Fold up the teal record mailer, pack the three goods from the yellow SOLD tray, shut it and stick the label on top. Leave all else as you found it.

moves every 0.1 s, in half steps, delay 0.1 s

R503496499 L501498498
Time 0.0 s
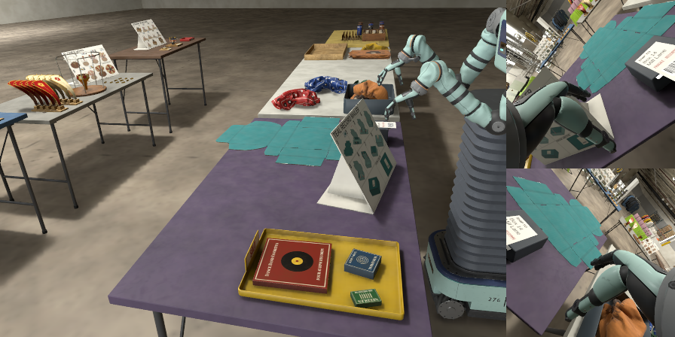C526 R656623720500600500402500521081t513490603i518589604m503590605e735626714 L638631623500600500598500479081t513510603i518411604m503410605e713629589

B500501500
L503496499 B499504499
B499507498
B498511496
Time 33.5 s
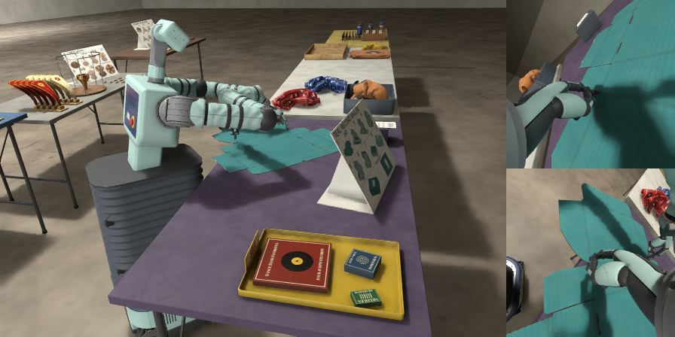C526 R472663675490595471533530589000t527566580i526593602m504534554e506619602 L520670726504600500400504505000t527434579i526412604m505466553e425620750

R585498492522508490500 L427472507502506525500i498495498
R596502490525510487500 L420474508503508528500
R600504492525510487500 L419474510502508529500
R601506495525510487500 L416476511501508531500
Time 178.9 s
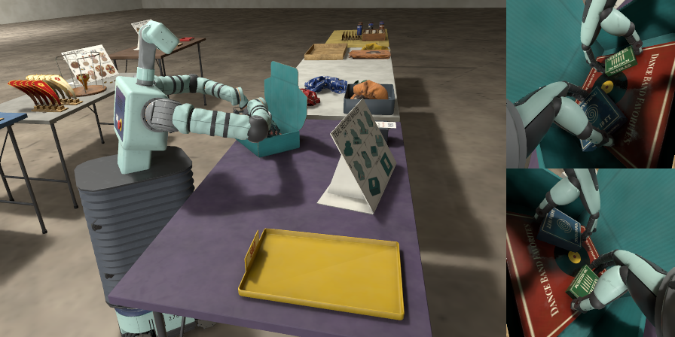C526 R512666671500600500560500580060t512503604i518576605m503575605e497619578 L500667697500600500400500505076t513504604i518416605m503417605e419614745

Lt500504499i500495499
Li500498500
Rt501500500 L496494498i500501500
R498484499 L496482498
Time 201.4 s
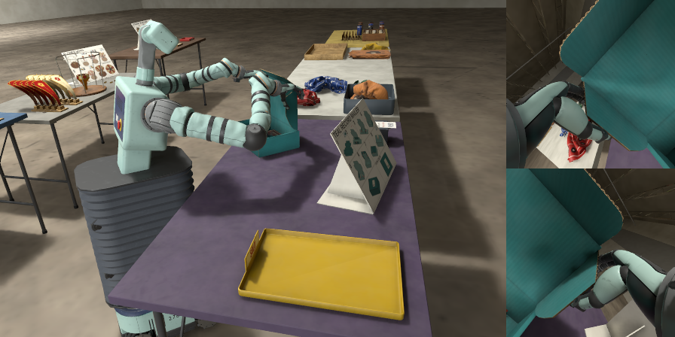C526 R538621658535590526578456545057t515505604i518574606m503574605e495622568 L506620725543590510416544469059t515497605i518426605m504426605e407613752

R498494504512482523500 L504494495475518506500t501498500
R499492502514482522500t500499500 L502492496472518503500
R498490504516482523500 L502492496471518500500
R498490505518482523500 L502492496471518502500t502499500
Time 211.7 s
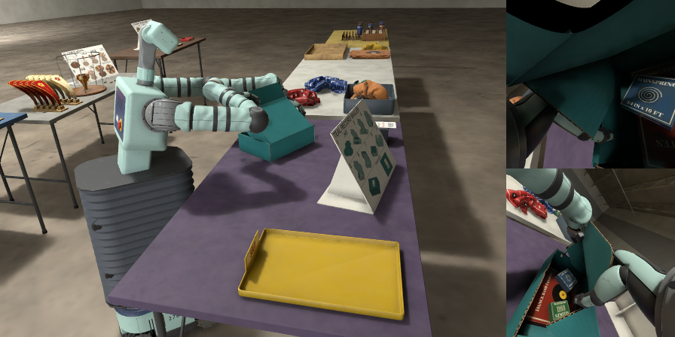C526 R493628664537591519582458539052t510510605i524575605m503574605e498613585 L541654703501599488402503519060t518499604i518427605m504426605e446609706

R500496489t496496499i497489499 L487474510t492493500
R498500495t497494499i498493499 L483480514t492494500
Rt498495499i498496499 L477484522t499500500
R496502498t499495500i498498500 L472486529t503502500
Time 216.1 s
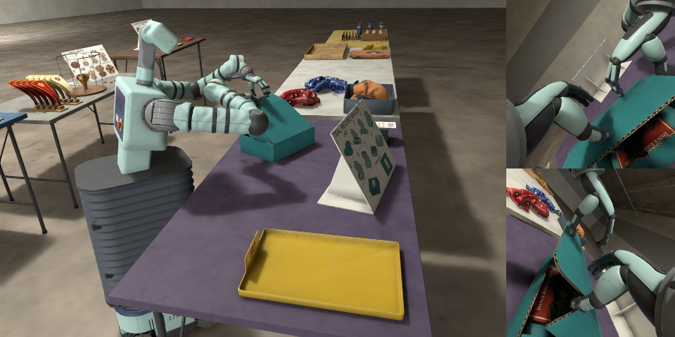C526 R493630663536592519582460541057t513504604i518574605m503574605e497615584 L503621683527593474434537565056t513495604i518426605m504426605e421624741

L497514501t500502501
L498510499
L498506499
hold
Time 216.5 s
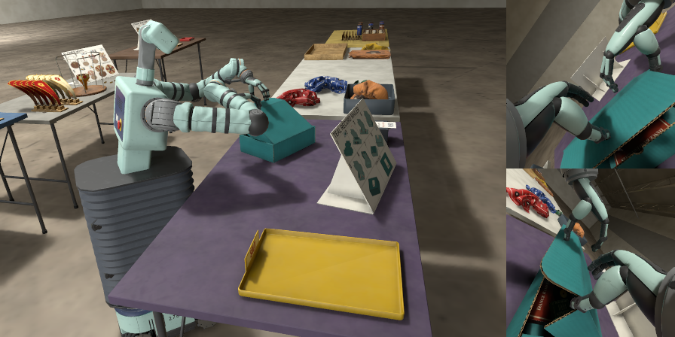C526 R493630663536591519582460541058t513504604i518574605m503574605e497615584 L503624684526593474434537565057t513495605i518426605m504426605e420625741

hold
Rt499501500 Lt500502499
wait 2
L498506499497500497500
Rt498502500 L497514501495500496500
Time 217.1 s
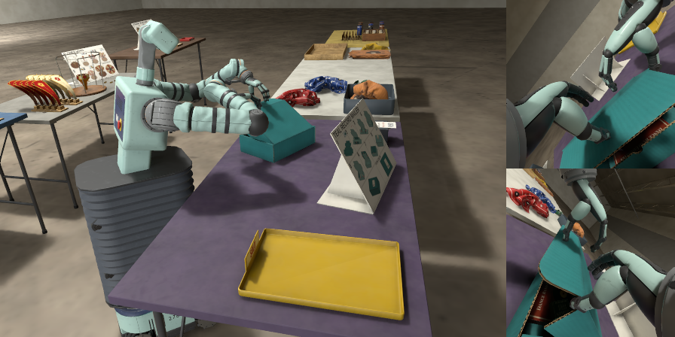C526 R493630663536591519582460541058t513504604i518574605m503574605e497615584 L503624684526593474434537565057t513495604i518426605m504426605e420625741

L497520501493500492500
L498522499491500491500
L499520497491500490500
L502518495491500490500
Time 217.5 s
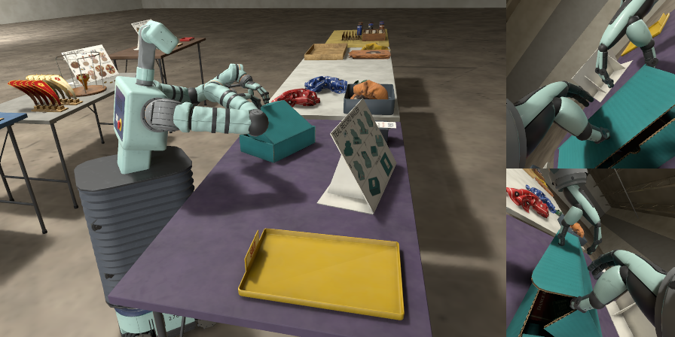C526 R493630663536591519582460541058t513504604i518574605m503574605e497615584 L503629684532589468436545563057t513495604i518426605m504426605e416633740

L503518493491500491500t499503500
Rt499503501 L503516493493500492500
L502510495494500493500
Rt501505501 L502504496
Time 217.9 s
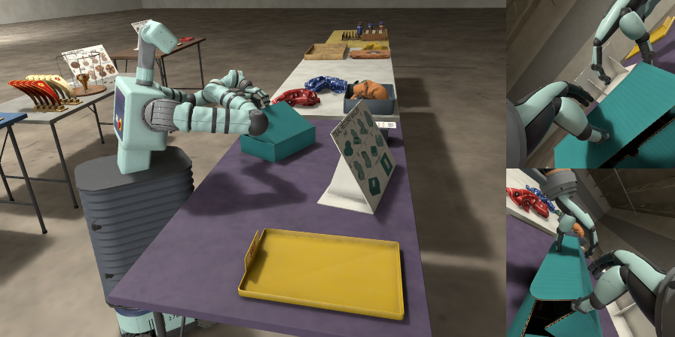C526 R493630663536591519582459541060t511502604i518574605m503574605e497615584 L504632683537586464439552560058t512497604i518426605m504426605e414638738

hold
L499502497
Rt503506500 Lt500499500
hold
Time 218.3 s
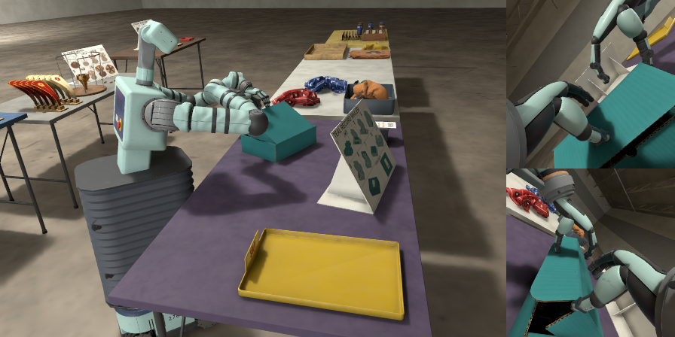C526 R493630663536591519582459541059t511502605i518574605m503574605e497615584 L504632683537585463440553560059t512497604i518426605m504426605e414639738

L501498498
R501490498t503506500 L502492496500498500500t501499500
R502482495 L502486495
R503478493 L503480493502498501500t502498501
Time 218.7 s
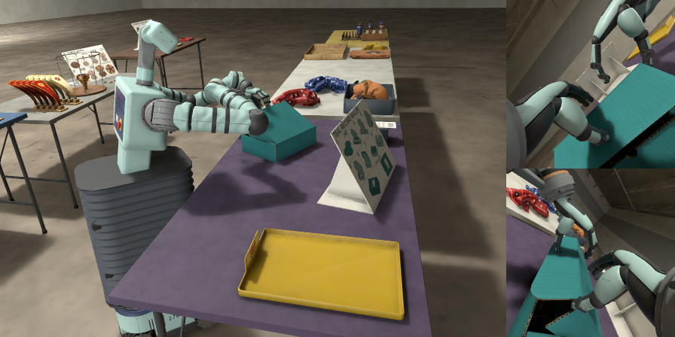C526 R493629663536591519582459541058t512504605i518574605m503574605e497615583 L504631683538585464439552560059t511497604i518426605m504426605e415638738

R503478493t503506500 L506478492501498503500
R504476491 L507478490501498503500
R504478491 L507480490t503498500
R503480493 L509484489503500503500
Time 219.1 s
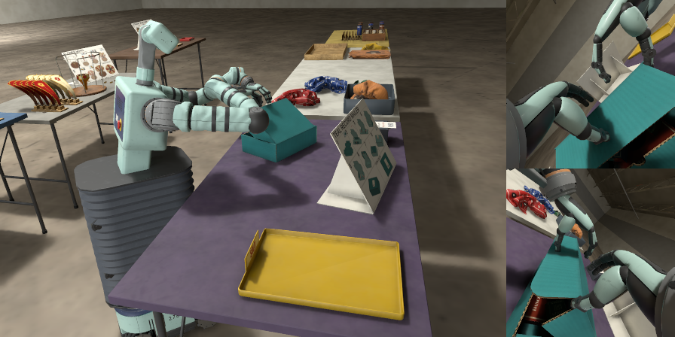C526 R495625661536591519582459541057t513505605i518574605m503574605e498612582 L506627682536587466437550560058t511497605i518426605m504426605e417634738

R503482493 L511490485503500503500t503497500
R501486494 L512498483502500501500
R498492495t502504500 L509502484502500501500
R498494495t500499500 L507502490
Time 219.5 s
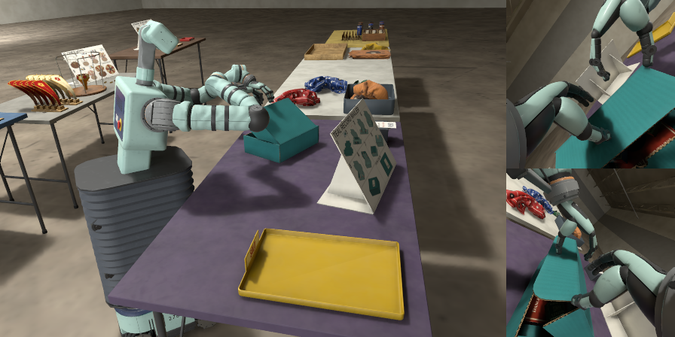C526 R495622660536591519582460541053t514509605i518574605m503574605e498610580 L508626679534588467436547561058t514497605i518426605m504426605e421631737

Rt498496500 L504500495t501497500
Lt500497500
Rt499497500 L499498497
L499498497500500500500t499498500
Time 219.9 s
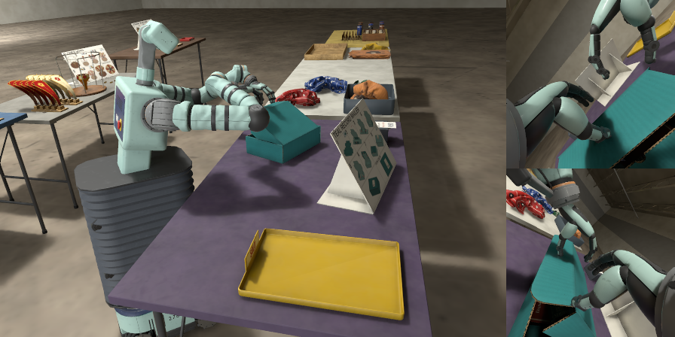C526 R495622659536591519582460541056t513506605i518574605m503574605e498610579 L509626678534588468436547561056t515495604i518426605m504426605e422631736

hold
Lt498499500
hold
R500486489 Lt498500500
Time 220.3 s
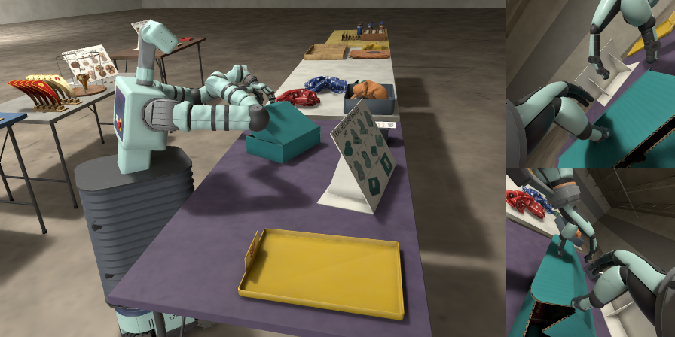C526 R495622659536591519582460541057t513505605i518574605m503574605e498610579 L509626678534589468436547561056t514494604i518426605m504426605e422631736

R504474476
R522480466499498502500
R541496462499492506500
R565514457498486514500 Lt498501500
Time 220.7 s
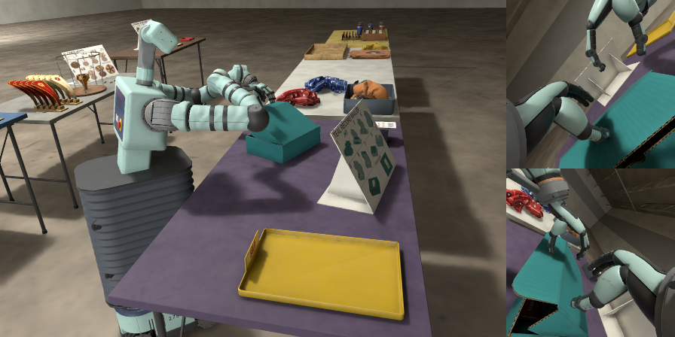C526 R499619654534592519582461543057t513505605i518574605m503574605e498608574 L509626678534588468436547561056t513494604i518426605m504426605e422631736

R585528452497482521500
R594536452498478523500
R595540455500476524500 Lt499501500
R590544461500478524500
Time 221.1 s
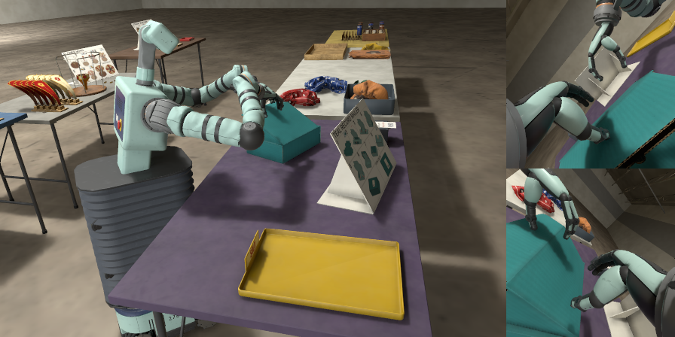C526 R520628643513597521579477557057t513505605i518574605m503574605e491617551 L509626678534589468436547561057t512495604i518426605m504426605e422631736

R583548471498482523500
R577556480497486523500 L497498501
R573564489494486524500 Lt500501500
R561568496494488519500
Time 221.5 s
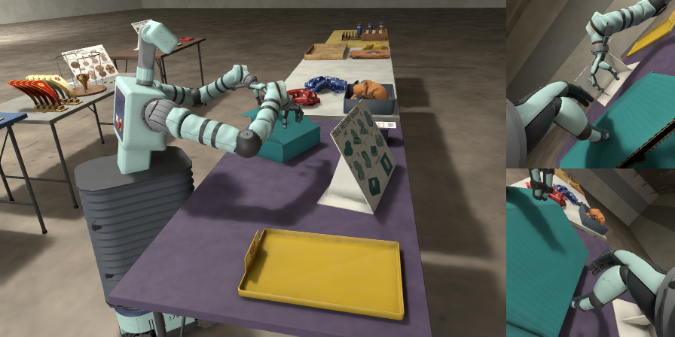C526 R537640638492598519574493567057t513505605i518574605m503574605e490622552 L509626678534589468436547561057t512495604i518426605m504426605e422631736

R546566505494492513500
R530562511497496507500
R512560516
R499548517498500499500
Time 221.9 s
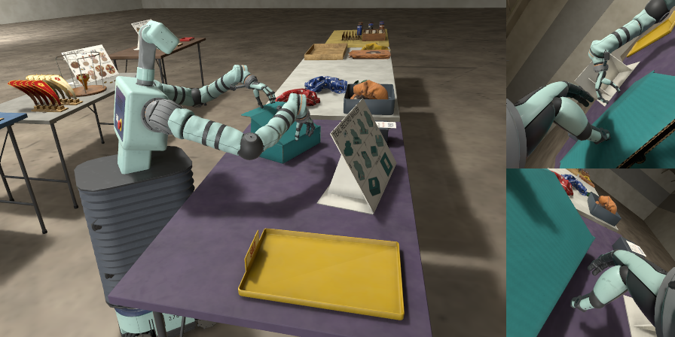C526 R545655639484597517571500570057t513505605i518574605m503574605e491628559 L509626678534589468436547561057t512496604i518426605m504426605e422631736

R493530515
R490514513
R486504511
R488498508 Lt501500500
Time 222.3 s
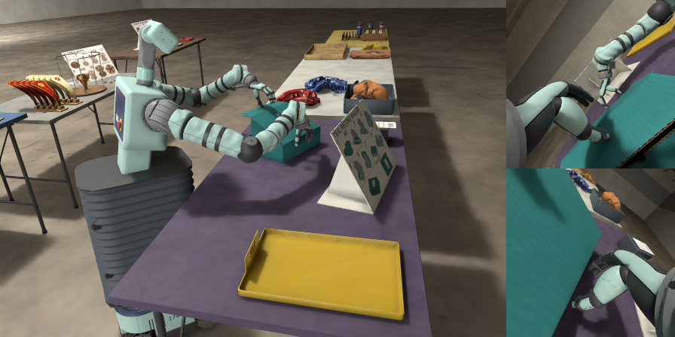C526 R544660642484597516571500570057t513505605i518574605m503574605e491630560 L509626678534589468436547561057t512496604i518426605m504426605e422631736

R491498505
hold
hold
R497496501 L498488499498498499500
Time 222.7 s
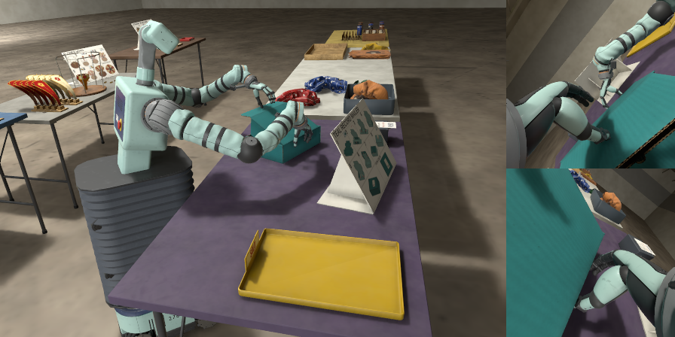C526 R543660643484597516571500570057t512505605i518574605m503574605e491631560 L509626678534589468436547561057t512496604i518426605m504426605e422631736

L498480499497496497500
L498474499497494497500
L500470500497494497500
L499470502497496497500
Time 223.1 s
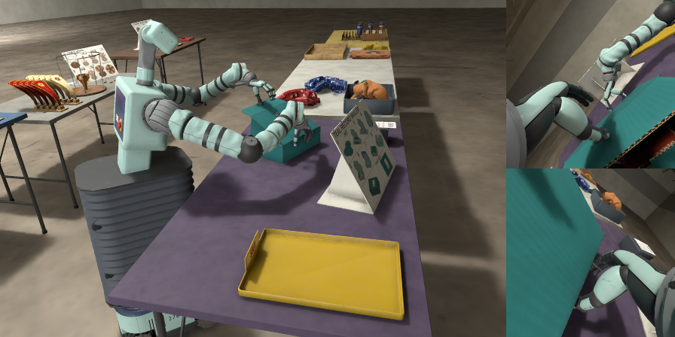C526 R543660643484597516571500570057t512505605i518574605m503574605e491631560 L510622678537587468435549558057t513496604i518426605m504426605e423629736

Rt501499500 L497470501497498497500
L495468502495500496500
L492470503495500496500
L492474503498500495500
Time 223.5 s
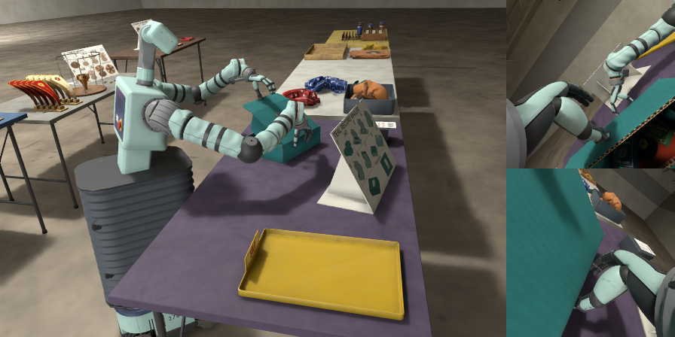C526 R543660643484597516571500570057t512504605i518574605m503574605e491631560 L510616678539586466435552556057t513496604i518426605m504426605e423627737

L495478502497500497500
L497484503
L497492503499500497500
hold
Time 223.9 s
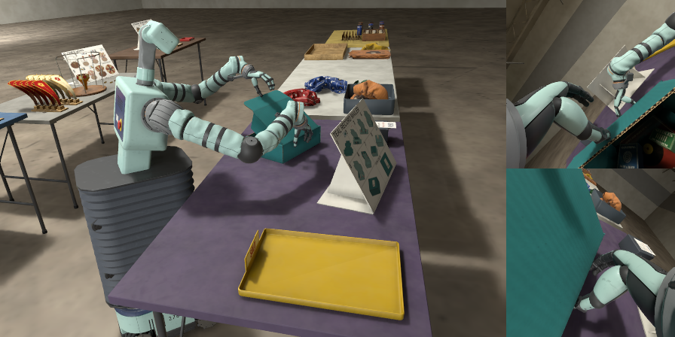C526 R543660643484597516571500570057t512504605i518574605m503574605e491630560 L509613679541584464437554555057t513496604i518426605m504426605e423626738

L497496501500500500500
Lt499500500
hold
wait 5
Ri500499500 L491512505499500497500
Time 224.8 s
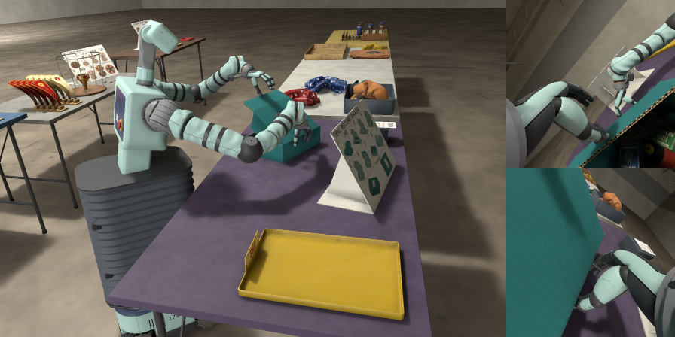C526 R543660643484597516571500570057t512504605i518574605m503574605e491631560 L509613679541584464436554555057t512495604i518426605m504426605e423626738

Rt502499499 L490528509495500496500e485540495
L490534509494500493500
Ri501500500 L491534505493500492500t501501500
Rt501500500i500501500 L495534502493500492500
